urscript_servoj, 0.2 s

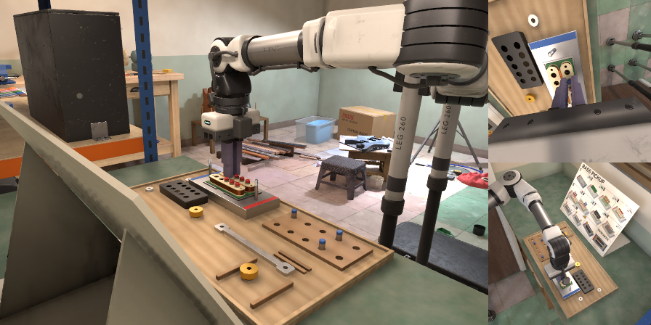R joints -20 102 92 114 80 83 -3, 595 -273 59, 0 1 -100, -100 2 0, 8. Torso joints 647. Camera 1039 275 316, -62 -71 -32, -76 65 1
servoj([-0.3417, 1.7773, 1.6122, 1.9929, 1.3952, 1.4549, -0.0482])
rq_move(237)
set_torso([0.647])

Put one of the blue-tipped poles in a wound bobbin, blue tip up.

rq_move(202)
